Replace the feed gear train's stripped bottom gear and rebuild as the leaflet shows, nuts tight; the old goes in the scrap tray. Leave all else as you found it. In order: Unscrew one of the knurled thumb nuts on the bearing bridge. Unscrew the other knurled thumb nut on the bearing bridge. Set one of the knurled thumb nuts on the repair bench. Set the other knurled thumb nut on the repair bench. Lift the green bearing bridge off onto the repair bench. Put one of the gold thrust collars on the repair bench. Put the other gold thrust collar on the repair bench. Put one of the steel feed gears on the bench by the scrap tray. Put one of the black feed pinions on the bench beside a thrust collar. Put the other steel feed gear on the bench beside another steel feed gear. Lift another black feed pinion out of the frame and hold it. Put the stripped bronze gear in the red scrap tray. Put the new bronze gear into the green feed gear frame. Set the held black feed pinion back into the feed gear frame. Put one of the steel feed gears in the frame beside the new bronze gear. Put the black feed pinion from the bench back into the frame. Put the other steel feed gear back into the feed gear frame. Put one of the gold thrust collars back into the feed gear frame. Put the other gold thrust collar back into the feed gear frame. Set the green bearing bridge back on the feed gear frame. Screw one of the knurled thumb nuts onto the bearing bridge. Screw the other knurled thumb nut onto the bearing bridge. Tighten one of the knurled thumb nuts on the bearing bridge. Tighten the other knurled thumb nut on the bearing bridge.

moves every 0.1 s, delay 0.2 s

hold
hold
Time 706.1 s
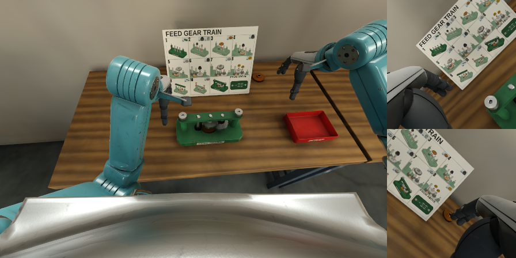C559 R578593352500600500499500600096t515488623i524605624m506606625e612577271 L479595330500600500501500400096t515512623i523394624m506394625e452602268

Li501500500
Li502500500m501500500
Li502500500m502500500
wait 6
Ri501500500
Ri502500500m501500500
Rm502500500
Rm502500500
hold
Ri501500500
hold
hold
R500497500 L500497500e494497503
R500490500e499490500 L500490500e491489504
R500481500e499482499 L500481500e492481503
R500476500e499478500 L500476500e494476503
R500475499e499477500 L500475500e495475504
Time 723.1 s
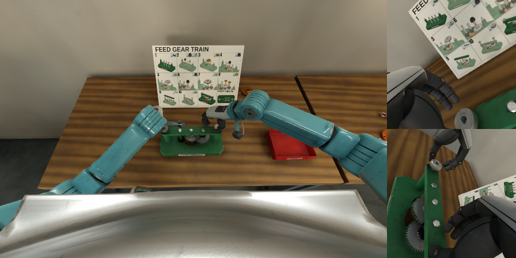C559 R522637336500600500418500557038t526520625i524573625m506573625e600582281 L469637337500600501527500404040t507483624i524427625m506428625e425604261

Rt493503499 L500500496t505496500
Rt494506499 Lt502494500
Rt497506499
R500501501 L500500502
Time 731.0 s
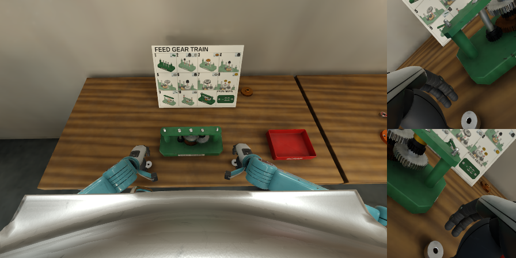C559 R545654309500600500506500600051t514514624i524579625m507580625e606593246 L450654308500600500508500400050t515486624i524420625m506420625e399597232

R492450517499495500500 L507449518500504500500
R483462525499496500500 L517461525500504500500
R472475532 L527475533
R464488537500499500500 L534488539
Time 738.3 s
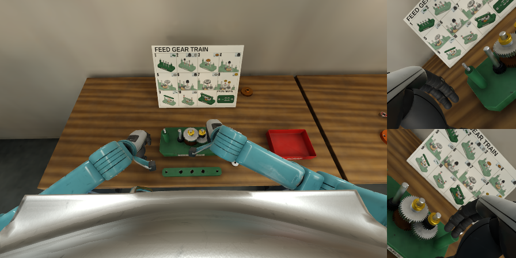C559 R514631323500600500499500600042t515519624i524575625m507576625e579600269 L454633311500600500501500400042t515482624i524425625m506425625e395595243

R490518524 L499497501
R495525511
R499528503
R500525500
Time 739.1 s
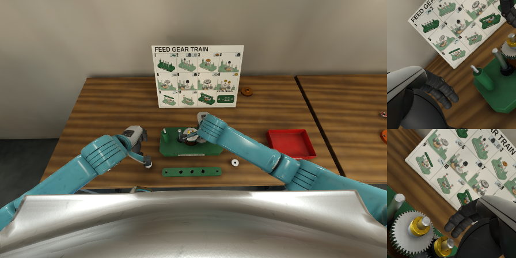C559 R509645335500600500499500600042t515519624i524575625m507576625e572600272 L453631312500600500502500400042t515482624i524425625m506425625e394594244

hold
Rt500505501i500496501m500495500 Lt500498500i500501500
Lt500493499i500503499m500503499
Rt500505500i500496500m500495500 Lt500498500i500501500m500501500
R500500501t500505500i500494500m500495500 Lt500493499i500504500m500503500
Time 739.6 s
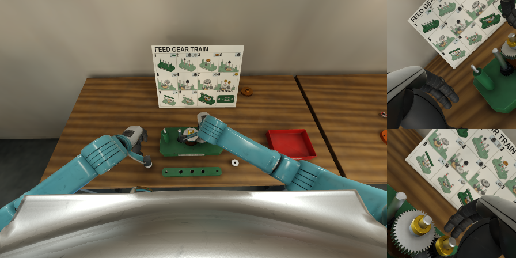C559 R509645335500600500499500600035t515522625i524572626m507572626e572600272 L453632312500600500502500400039t515480624i524426625m506425625e394594244

Rt500506500i500494500m500495500 Lt500502501i500500501m500500501
Ri500495500m500495500 Lt500502500
Rt500500499i500494500m500494500 Li500499500
Ri500494500m500494500
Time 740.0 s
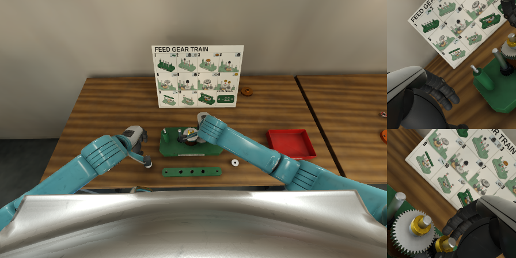C559 R509645335500600500499500600024t515527625i524565626m507566626e572600272 L453632312500600500502500400037t515479624i524427626m506427625e394594244

Rt500505499i500498499m500499499
Rt501512498i499497498m500498498
Rt502518496i499496498m500496497
Rt502518495i499493498m499493497
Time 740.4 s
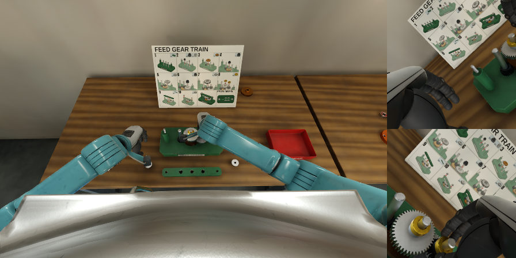C559 R509645335500600500499500600023t515527624i524564625m507565625e572600272 L453632312500600500502500400038t515480624i524427625m506426625e394594244

hold
R501499501
R501494501
R500486501 L501501501
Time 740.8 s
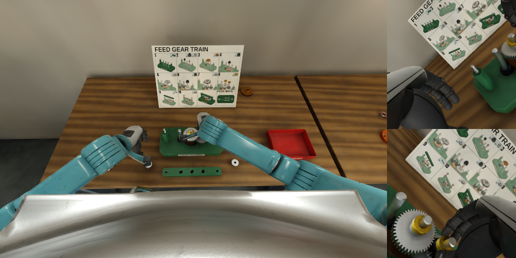C559 R509645335500600500499500600021t515528624i524564625m506564625e572600272 L453632312500600500502500400038t515480624i524427625m506426625e394594244

R500475501 L505500503
R501468500e503494510 L511500506
R506469499 L522500511
R513475496t501514497 L533499517
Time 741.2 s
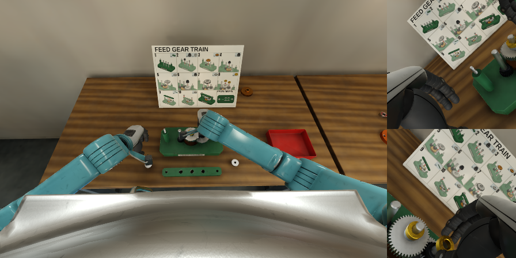C559 R509634335500600501499499600020t515529624i524564625m506564625e573599275 L456632314500600500502500400038t515480624i524427625m506426625e397596245

R527485490t501514496 L543498522
R540495485 L549498525e546513534
R549500482t501516496i498492498 L552499526
R554501481 L551499526
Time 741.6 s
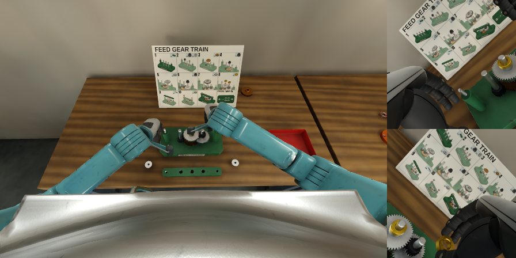C559 R520629331500600501499499600021t515529624i524564625m506564625e583597272 L472631322500600500502500400038t515480624i524427625m506426625e414602257

R556501480e555480471 L547499524
R557501479 L542501521
R556502480 L531510516
R554506480 L519519510
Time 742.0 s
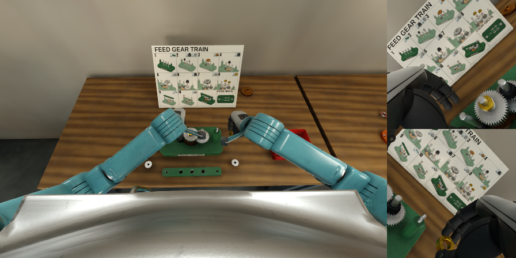C559 R546629321500600501499499600021t515529625i524564626m506564625e606590259 L494632333500600500502500400038t515480624i524427625m506426625e433603268

R547517483 L508525504
R538529486 L502526501
R525540491 L500523499
R513547495 L499516500
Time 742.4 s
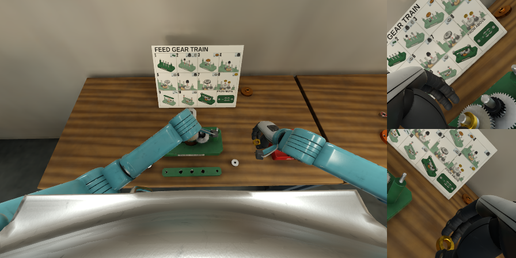C559 R564638315500600500499500600021t515529625i524564626m506564625e621576246 L497642335500600500502500400038t515480624i524427625m506426625e438603268

R504550497e488517494 L499508500
R501548498
R500544499
R500538499 L500500500
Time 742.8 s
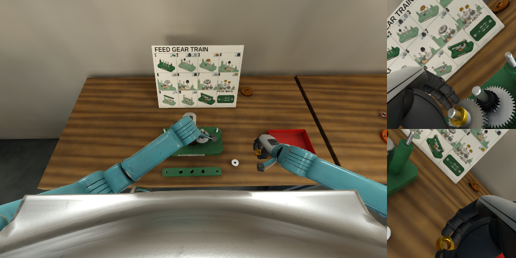C559 R566656314500600500498500600021t515529625i524564626m506564625e618582243 L497645335500600500502500400038t515480624i524427625m506426625e438603267

R500527499
R500516499
R500507500t500515495i499491497
hold
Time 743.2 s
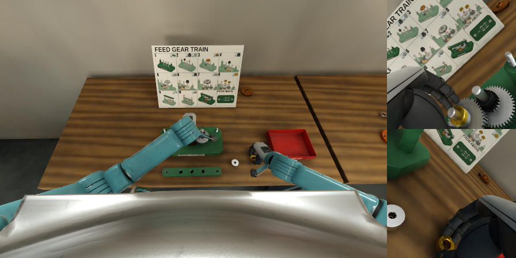C559 R566669313500600500498500600021t515529625i524564626m506564625e612587242 L497645335500600500502500400038t515480624i524427625m506426625e438603267

R500502500
hold
Rt501512497i499494498m500495498 Lt500498500i500503500m500503500
R500501500t500504499i500498499m500498499 Lt500495500i500505500m500505500
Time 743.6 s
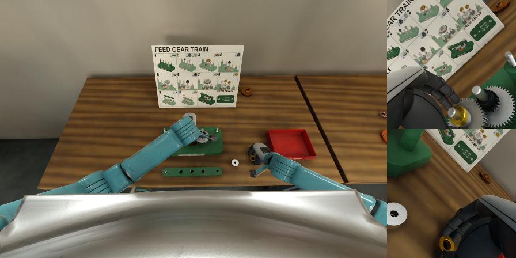C559 R566669313500600500499500600020t514528624i524563625m506564625e612588242 L497645335500600500502500400037t515479624i524427625m506427625e438603267

Rt500499500i500501500m500501500 Li500505500m500505500
Ri500501500m500501500 Lt500496500i500505500m500505500
Rt500498500i500502500m500502500 L501500501t500497500i500505500m500505500
Rt500497500i500502500m500502500 Lt500497500i500505500m500505500
Rt500494500i500507500m500506500 Lt500497500i500506500m500505500
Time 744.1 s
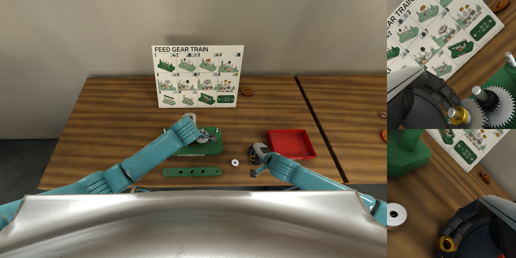C559 R566669313500600500499500600024t514527624i524565625m506566625e612588242 L497645335500600500502500400026t515474624i524434626m506434625e438603267

R501495499t501487500i500514500m500511500 Lt500501500i500501500m500501500
R500486500t501480500i500521500m500515500 Lt501494499i499503499m500502499
R500472501t501481500i499519500m501517500 Lt501488497i499505498m500505498
R500459501t500486500i499513500m501514500 Lt502483496i499507498m500507497
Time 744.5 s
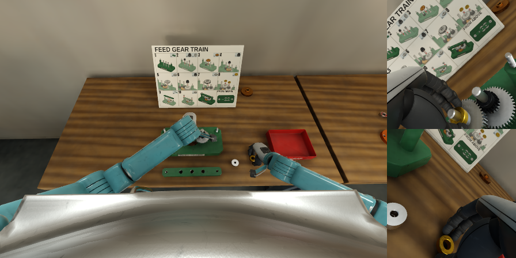C559 R566667313500600500499500600041t515519624i524575625m506575625e613586242 L498645335500600500502500400024t515475624i524436626m506436626e438603267

R500450501t500493500e520476507 Lt501485496i499507498
R499446501i500502500m500504500e519474510 L500499500t501484496i499508498m499508497
R494447503 L500494500
R486452505 L500486500e497498506
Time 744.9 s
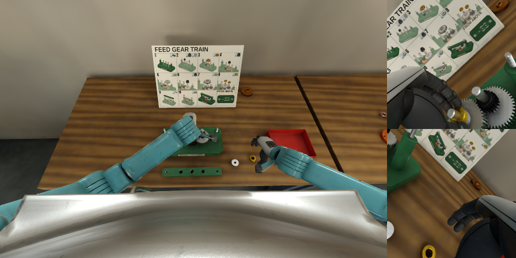C559 R566646314500600500499500600074t515502624i523591625m507591625e621577244 L497645335500600500502500400021t515472624i524437625m506437625e438603267

R471466509 L500475500
R458480513 L498467500
R448491516 L492468500
R443498517 L483476500
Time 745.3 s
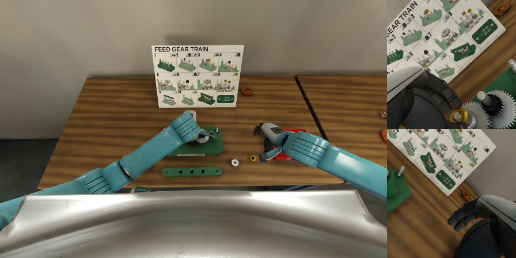C559 R558632316500600500499500600075t515502624i524591625m506591625e616582251 L497637335500600501502501400020t515472624i524437626m506437625e437602270

R440500517e445532532 L468487499
R440500517e445523532 L454496497
R440500518 L444500496
R440500517 L439501496
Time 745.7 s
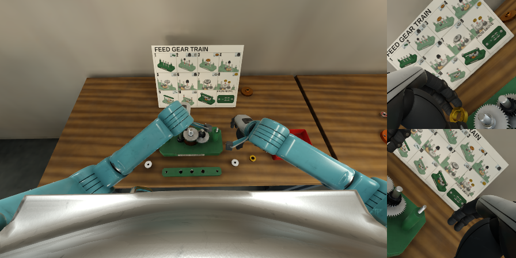C559 R534631324500600500499500600075t515502624i524591625m506591625e594596264 L487629335500600501502501400020t515472624i524437626m506437625e427602268

R442499516 L438501496
R445500516 L438501496e448485480
R456506513 L439501497
R468514510 L440504497
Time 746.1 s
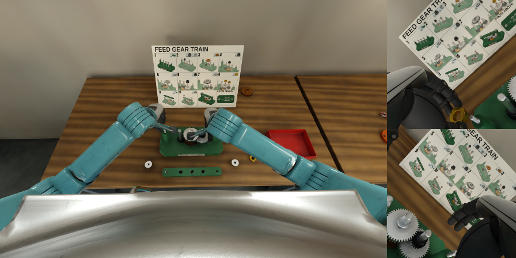C559 R509631331501600500499500600075t515502624i524591625m506591625e570599275 L462629333500600501501501400020t515472624i524437626m506437625e406598260

R483522505e487500501 L446514497
R494527502e497501497 L454526497
R499530500 L469538498
R501530500 L483547499i498509497m500507497
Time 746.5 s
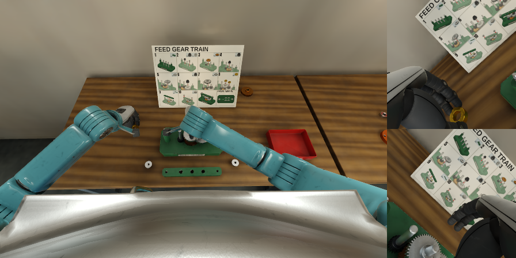C559 R497639335501600500499500600075t515502624i524591625m506591625e562599276 L436635332500600500501500400020t515472624i524437626m506437625e390590250

R501525500 L493551499
R501518499 L498550499
R500509499 L501546499
R500503500 L501541500
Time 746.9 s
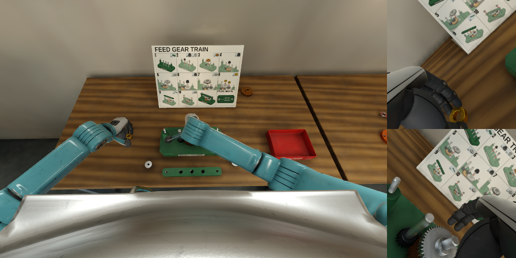C559 R497649335500600500499500600075t515502624i524591625m506591625e561601274 L431653331500600500502500400020t515472624i524437625m506437625e393593246

L501529500
L500517500
L500508500500500500500
hold
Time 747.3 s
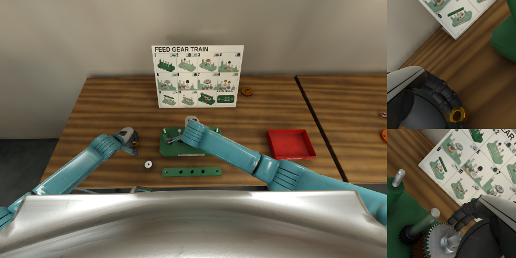C559 R497650335500600500499500600075t515502624i524591625m506591625e561601273 L431668331500600500502500400020t515472624i524437625m506437625e398597246

hold
hold
Rt500506500i500495500m500495500 Lt501492498i499504499m500503499
R500499500 L500501500t500499500i500499500m500501500
Rt500506500i500495500m500495500 Lt500501500m500499500
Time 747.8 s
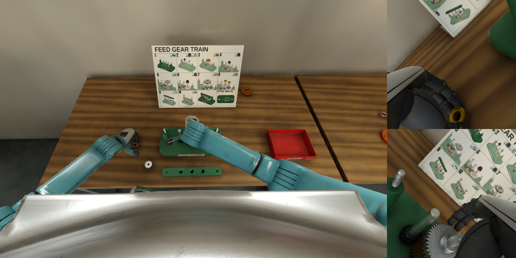C559 R497650335500600500499500600073t515503624i524590625m506590625e561601273 L431669332500600500501500400020t515473624i524437625m506437625e399597246

R500500501t500506500i500495500m500495500 L500502499t500502500i500498500m500498500
Rt500505500i500495500m500495500 Lt500502500i500498500
Rt500500501i500495500m500495500 Lt500503500i500497500m500497500
Rt500502500i500499500m500499500 Lt501510500i500489500m500490500
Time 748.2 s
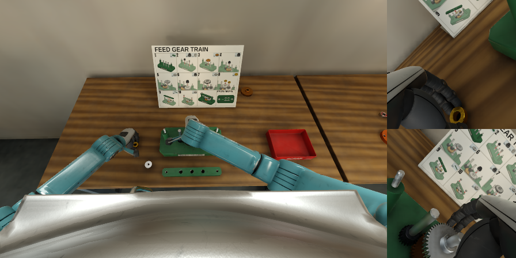C559 R497650335500600500499500600062t515508624i524584625m506584625e561601274 L431669332500600500501500400023t514474624i524435625m506435625e399597246

Rt500510500i500497500m500497499 Lt501511500i500488500m500489500
Rt501520499i500494500m500494499 Lt501511500i499488499m501489499
Rt501524497i499490499m500490498 L499500499
L500495500t500504500i499496500m501496500
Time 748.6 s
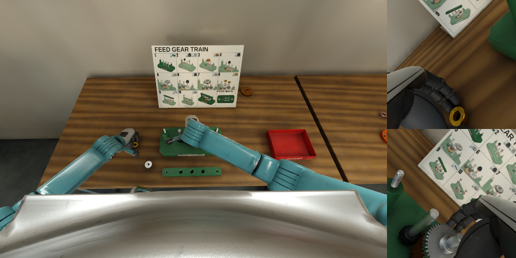C559 R497650335500600500499500600059t515509625i524583625m506583625e561601274 L431669332500600500501500400043t515483624i524424625m506424625e399597246

R500499501i499489499m500489498 L500485500t500498501i500498501
R500493500 L500470500t500488499i500504500m500504500
R500485500 L500457500t500497500i501502500m500501500e481486502
R500474500 L500448500t500498500i501505500m500504500
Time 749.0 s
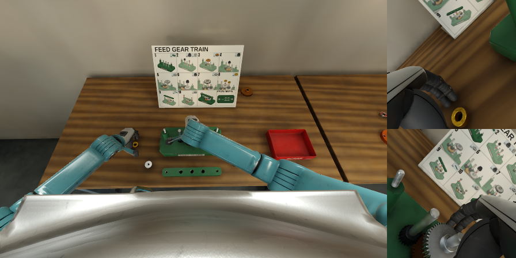C559 R497650335500600500499500600058t515510624i524583625m506583625e561601273 L431665331500600500502500400049t515485624i523420625m507421625e396595245

R500465501 L501444500t500496500i500502500
R501460501e502494512 L508446501t501487498i499506500m499506499
R504462501e504493512 L518453501t500501500i500500501m499500500
R515473502 L535469502i500500501m500500501
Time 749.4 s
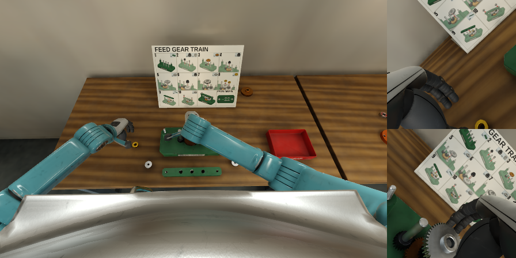C559 R497638335500600500499500600058t515510624i524583625m507583625e562599276 L431643331500600501502501400038t515478624i524425625m507425625e389589248

R528485503 L550483503
R544494505499500500500 L560493503
R556498507 L563498504
R562500508e552492489 L564500504i500500499
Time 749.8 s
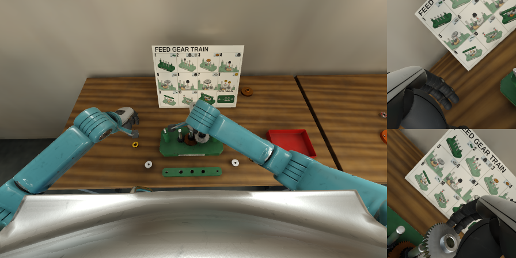C559 R506629336500600501499499600058t515510624i524583625m507583625e571598277 L448631332500600500502500400039t515480624i524426626m506426626e401596256

R563500507e553487487 L564500503
R563499507e551484485 L564500503
R562499507e548481483 L564500503
R563501507e545479482 L563500503
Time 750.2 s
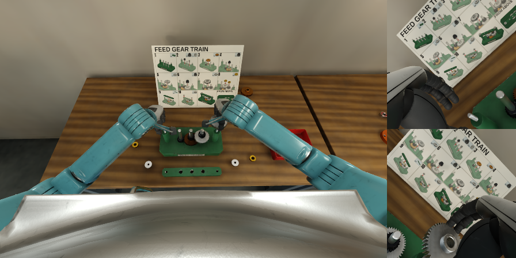C559 R532629339500600500498500600058t515510624i524583625m507583625e593593271 L475631333500600500502500400039t515480624i523426625m507426626e423602265

R562502508e541477481 L560501503
R557511507t502522497e533479482 L551505503
R549522506 L539510502e525493512
R534536504 L522520500e508495510
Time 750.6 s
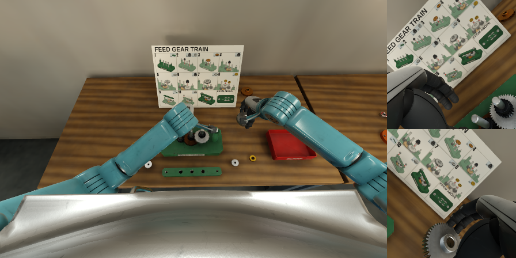C559 R561631342500600500498500600058t515510624i524583625m507583625e610584263 L503632335499600500502500400040t515480624i524426625m507426626e444601271

R519545502 L508528501e500499502
R507550500 L501532500e498502496
R502550500 L500530499
R499548499 L500525499
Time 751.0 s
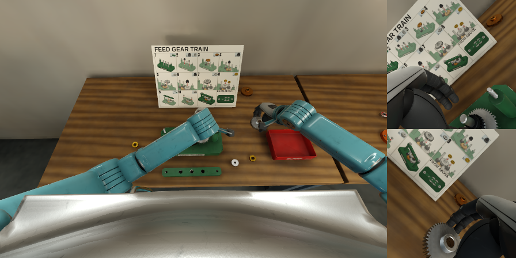C559 R571649343500600499498501600058t515510624i524583625m507583625e611585259 L510642335500600500502500400040t515480624i524426625m507426626e446600273

R498542500 L500518500
R498530499 L499510500
R498517499
R499507500
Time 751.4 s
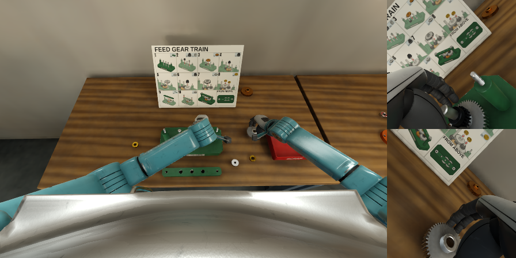C559 R571667343500600499498501600058t516510624i524583625m507583625e603592259 L509650335500600500501500400040t515480624i524426625m507426626e447601272

R499502500
hold
hold
Rt501511499i499495499m500495499 Lt500495500i500504500m500506499
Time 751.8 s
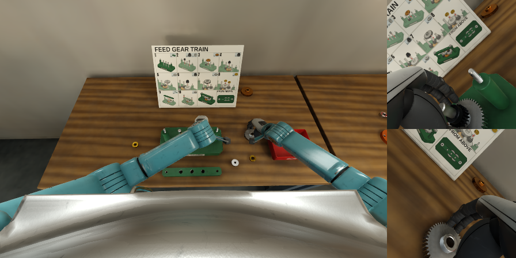C559 R571669343500600500498500600058t516510624i524583625m507583625e602592259 L509650335500600500501500400040t515480624i524426625m507426626e447601272

Rt501500500i500500501m500499500 L500499500
Rt500499500i500501500m500501500 L500500500m500505500
R500501500t500499500i500501500m500502500 Lt500497500i500504500m500504500
Rt500499500i500502500m500502500 L500501500t500497500m500504500
Rt500498500i500503500m500503500 Lt500497500i500504500m500505500
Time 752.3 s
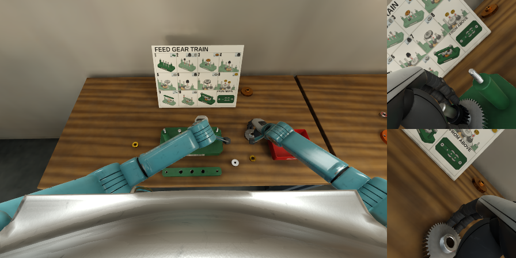C559 R571669343500600500498500600062t516508624i524584625m506584625e602592259 L509650335500600500501500400029t515476624i523430625m507432625e447601272

Rt500493500i500507500m500508500 Lt500496500i500504500m500504500
Rt500495500m500509500 Lt500501500m500499500
Rm500508500 Li500504500m500499500
R500499500i500501500m500505500 Lt500495499i500501500m500503499
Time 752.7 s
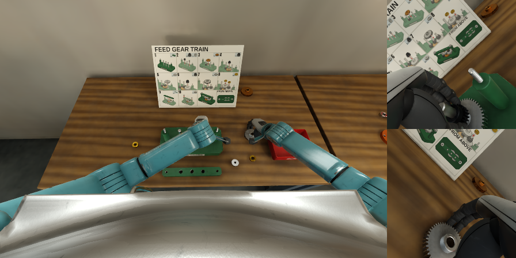C559 R571669343500600500498500600073t516502624i524590626m506590625e602592259 L509650335500600500501500400025t515474625i524434625m507435625e447601272

R500494500 Lt501488497i499503499m500507498
R501486500m500499500 L500499500
R501472500m500497500 L500493500t501488497i499505498
R500459500 L500485500t501488497m499506498
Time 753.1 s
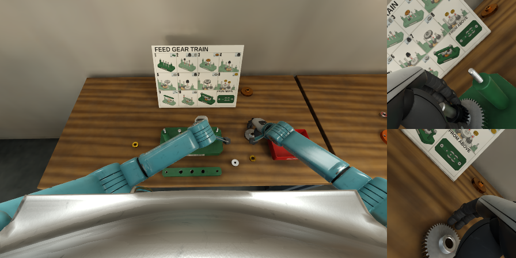C559 R571664343500600500499500600076t516502624i524592626m507594625e604592259 L509650335500600500501500400023t516473624i523434625m507436625e447601272

R500449500m500498500 L500475501
R499445500e520479504 L500467501t501487497i500506499m499507498
R493447499 L499462500t501485496i499507498m500508497
R484453499 L496463500t501483495i499508498
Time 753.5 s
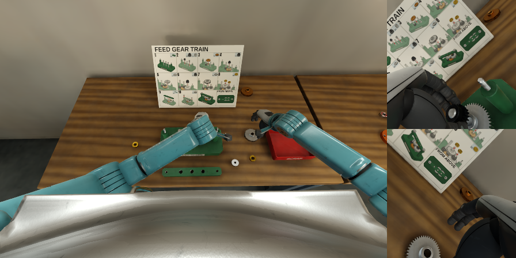C559 R571646343500600500499500600075t516502624i524592626m506592625e611585259 L509641335500600500501500400022t516473624i523435625m506436625e446600273

R469467496 L485473500
R455481494 L471485500t501482496m500509497e476501501
R444492493 L455495499e461503496
R439498492 L444499499e452503490
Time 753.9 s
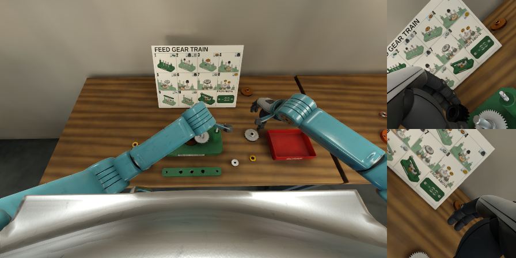C559 R556631341500600500499500600075t516502624i524592626m506592625e609585263 L500629335500600500501500400021t516472624i524435625m507436625e441600275

R438500492 L439501498e448500485
R438500492 L437501498e447496483
R439500492 L437501498e447492481
R441501491 L438503499
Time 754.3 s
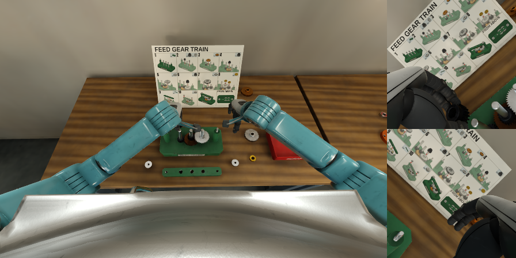C559 R530631338500600500499500600075t516502624i524592626m506592625e591594270 L474629335500600500501500400021t516472625i524435625m507436626e420600269

R450504493 L443512499
R461510494 L451524499
R478519497 L466537499
R490527499e494504496 L480546499
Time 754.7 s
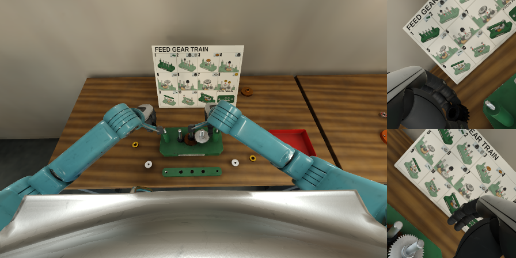C559 R512633336500600500499500600075t516502624i524592626m506592625e574599274 L454634334500600500501500400021t516472625i524435625m507436626e401595259

R498531499 L491551500
R500531500 L498551500
R500530500 L500547499t500483495m499510496
R500528500 L501542499e512507499
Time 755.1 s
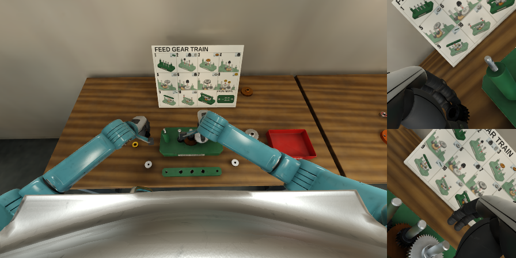C559 R509645335500600500499500600075t516502624i524592626m506592625e572600272 L448655334500600500501500400021t516472625i524435625m507436626e401597254

R501524499 L501530500
R501518500 L501518500
R500509500 L501508499
R500503500 L500502500
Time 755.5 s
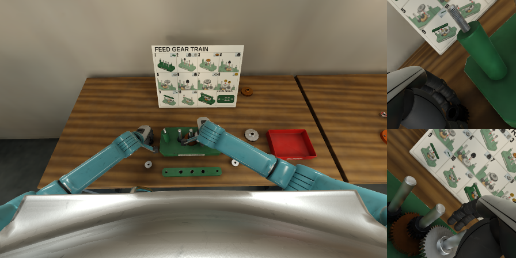C559 R509655335500600500499500600075t516502624i524592626m506592625e570602270 L448669334500600500502500400021t515472625i524435625m506436626e405599254

hold
hold
R500499500t499503500i500498500m500497500 Lt501487496i499506498m500507497
Rt499505500i500496500m500495500 L499501500t500496499i500502500m500502499
Rt500505500i500496500m500495500 Lt500501500i500499500m500499500
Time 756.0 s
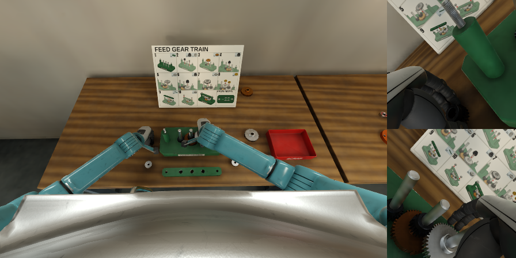C559 R509656335500600500499500600075t516502624i524591626m506592625e570602270 L449669334500600500501500400021t515472625i524435625m506436626e406600254

Rt500505500i500495500m500495500 Lt500501500i500499500m500499500
R500501500t500505500i500495500m500495500 Lt500502500i500498500m500498500
Rt500505500i500495500m500495500 Lt500502500i500498500m500498500
R500500500t500499500i500495500m500495500 Lt500506500i500494500m500493500
